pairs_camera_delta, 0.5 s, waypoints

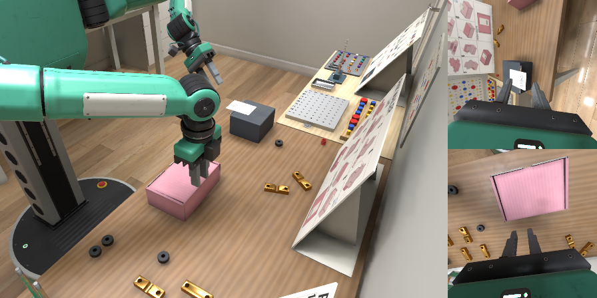R -55 64 727, -2 77 63, 52 -53 67, 22. L -30 -213 1039, 52 85 7, -54 26 80, 43. Base. Camera 632, 2 -78 -63

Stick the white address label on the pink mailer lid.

R: position x=+0 y=+1 z=+0 | L: position x=+10 y=-24 z=+33 rotation rx=-2.5 ry=+3.7 rz=-1.7 grip=-3 | base forward=+0 left=+0 turn_left=+0.0
